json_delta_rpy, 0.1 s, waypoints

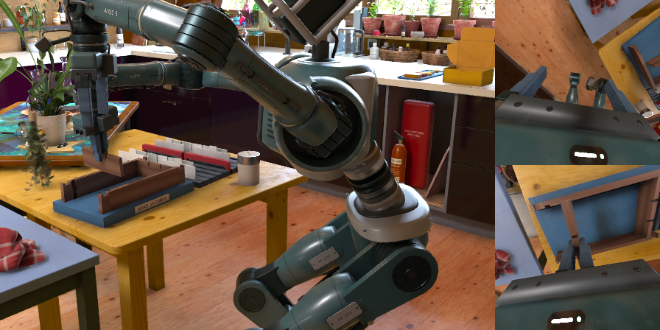R 567 -141 150, -3 -12 -99, -58 -81 11, 9. L 482 195 330, 0 0 -100, 0 -100 0, 110. Base. Camera 184 1298 564, 0 -96 -29, -100 0 0

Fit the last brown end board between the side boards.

{"right": {"position": {"x": 23.3, "y": 33.5, "z": -7.1}, "rotation": {"roll": 0.1, "pitch": -0.5, "yaw": 0.1}, "grip": 0.00}, "left": {"position": {"x": -0.2, "y": 0.0, "z": 0.1}, "rotation": {"roll": -0.1, "pitch": 0.0, "yaw": 0.0}}, "base": {"forward": 0.4, "left": -0.3, "turn_left": 0.0}}
